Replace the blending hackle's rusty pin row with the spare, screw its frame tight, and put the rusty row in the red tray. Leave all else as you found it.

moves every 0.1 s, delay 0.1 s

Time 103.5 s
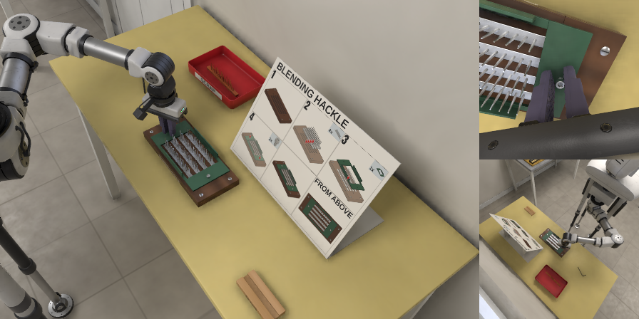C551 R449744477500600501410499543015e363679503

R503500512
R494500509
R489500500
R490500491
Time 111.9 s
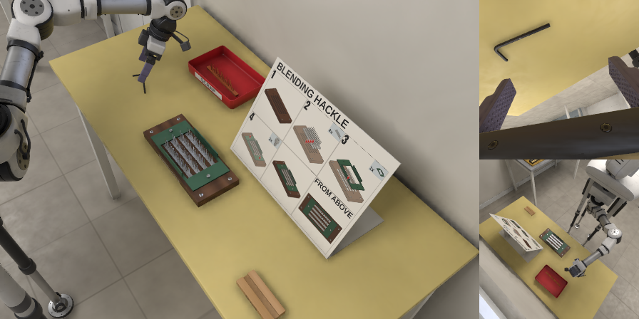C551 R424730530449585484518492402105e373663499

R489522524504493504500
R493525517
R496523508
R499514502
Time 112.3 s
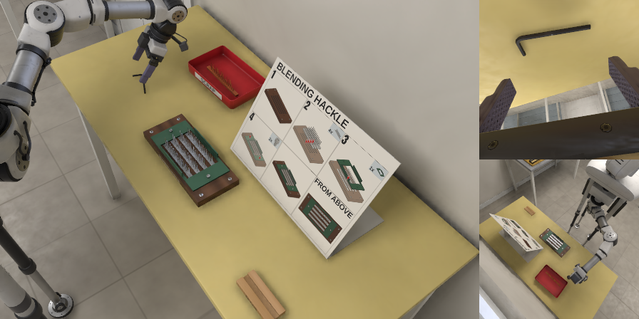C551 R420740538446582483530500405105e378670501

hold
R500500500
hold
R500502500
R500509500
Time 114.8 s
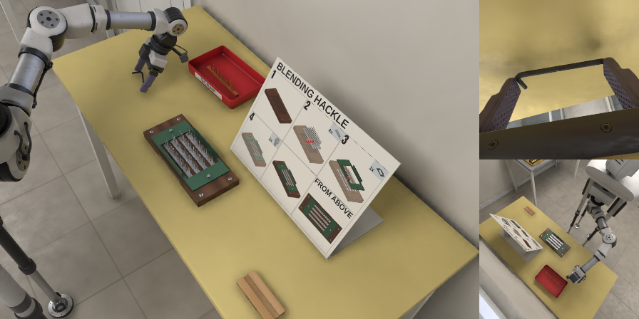C551 R419745538446583484528500404094e376671501

R503464490
R504464485499501499500
R507469477491506494500
R509477470480511487500
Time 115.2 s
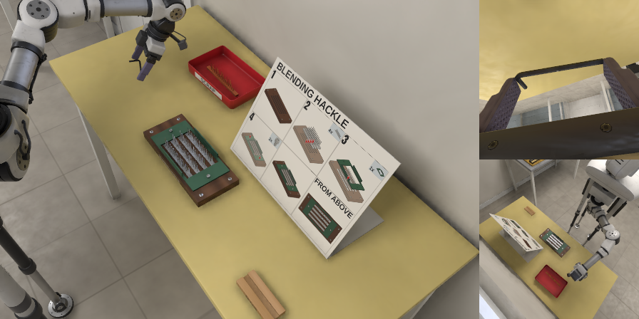C551 R420730533447583484527498404094e373662499

R511485465471517478500
R513491462467521471500e470513504
R515495455468523466500
R517498449470524462500
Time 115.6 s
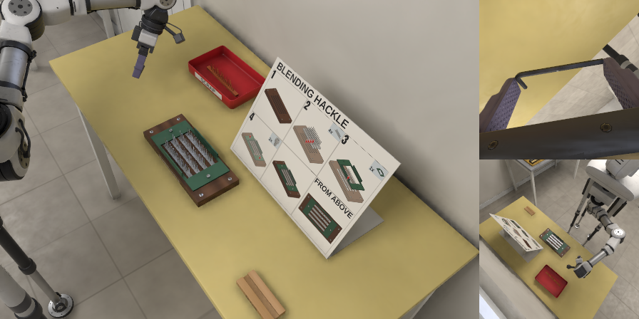C551 R425724518468586460493456410094e361667500

R518499446473523458500e461527502
R519499447477522455500e461534500
R518499452481520453500e462548499
R516501458484518452500
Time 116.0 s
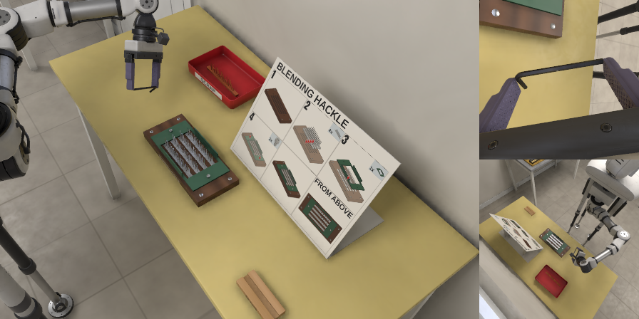C551 R431723498496579438443448437094e349676501

R514503465489514456500
R512506469493510463500
R510513472496505477500
R507521476
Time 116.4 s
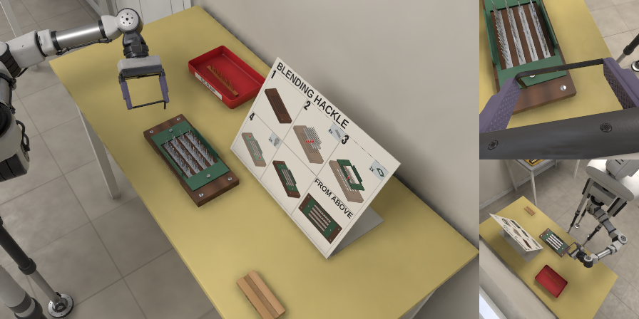C551 R437724482525560424410486459094e337701498

R504523485
R502521493
R501512498
R500505499
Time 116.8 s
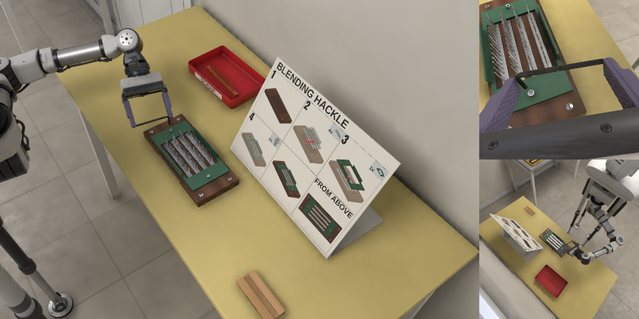C551 R439733475529557423408492460094e335709497

hold
hold
R500505501500499500500
R500509500499498499500
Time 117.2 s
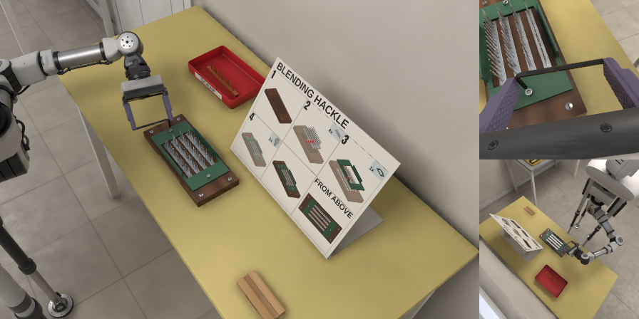C551 R439734475529557423409492460094e335710496

R500509500
R500505500500499500500
R500503500
R500503500
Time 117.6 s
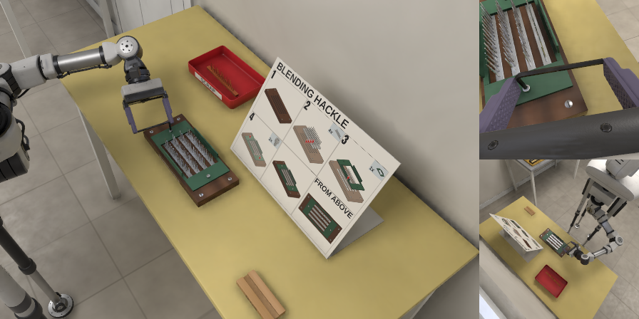C551 R439737475530556423409492458094e334712495

R500503500
R500503500
hold
hold
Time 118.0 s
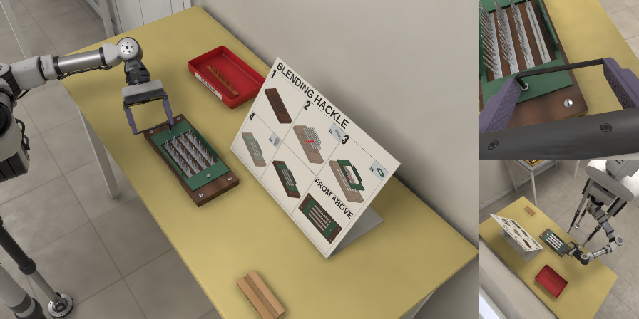C551 R439739475530556423409492458094e334713495

hold
R500500500500500500511
hold
hold
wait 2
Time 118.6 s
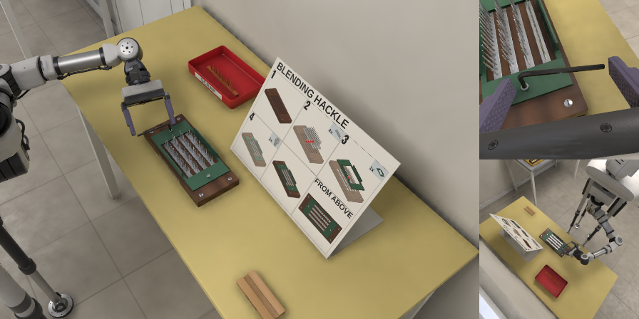C551 R439739475530556423409492458105e334713495

hold
R499496502
R498489506
R497486507502496505489
R498490504505489514500e495465504
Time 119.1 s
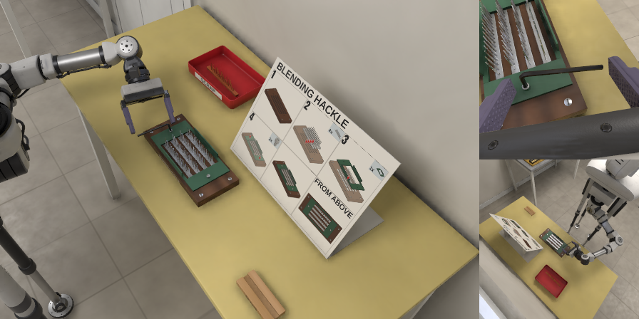C551 R439736477531557423410492458105e334710496

R500494500509480524471e494448504
R501497497512471531500e497433502
R502498497514464532460
R501498497516461530462
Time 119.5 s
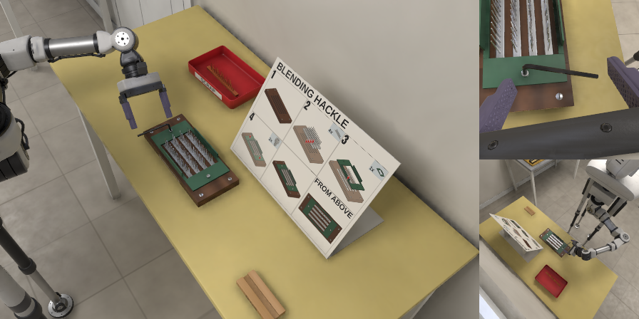C551 R439733476528577443436471429088e332684497

R501497497516459525460
R501497497517459521473e518430484
R500497498517459517471e519456490
R500497499517458513500e519480498
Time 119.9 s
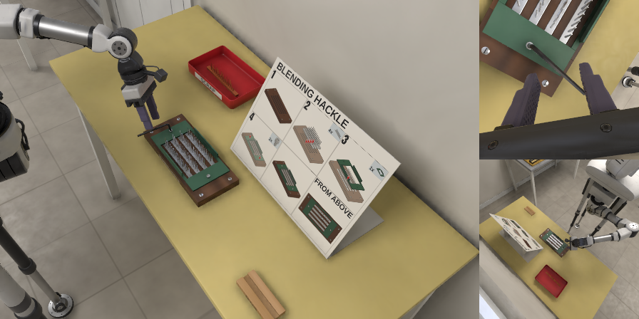C551 R439733475522594475489476403040e337659492

R500500500516463508495e519494503
R501505499511476504500e516501505
R501508498505489502500e510504505
R500506499501496501500
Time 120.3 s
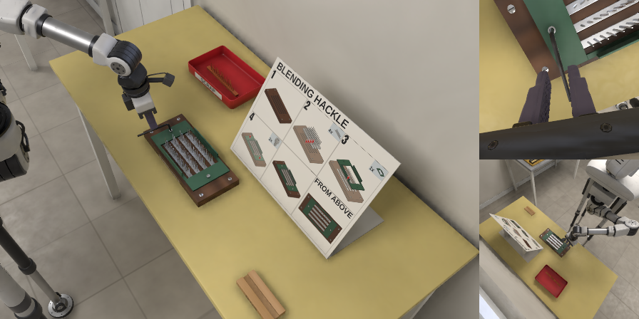C551 R439733475514599504538499408021e345654492

R500502499
hold
hold
R500506499500501500500e500508504
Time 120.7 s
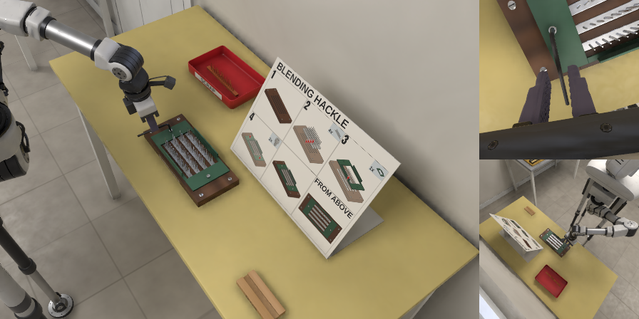C551 R439734474513599506542500409021e346655493

R500512499e501515507
R500512499500501500500e501518508
R500508500e500515506
R500504500e499510504
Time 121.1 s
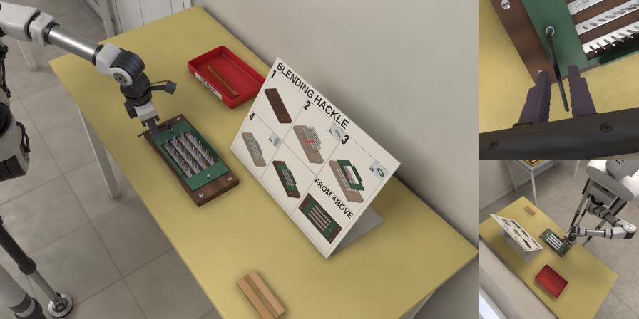C551 R439739474513599505540500409021e346661496

R500502500500500500479e500503501
R500500500
hold
hold
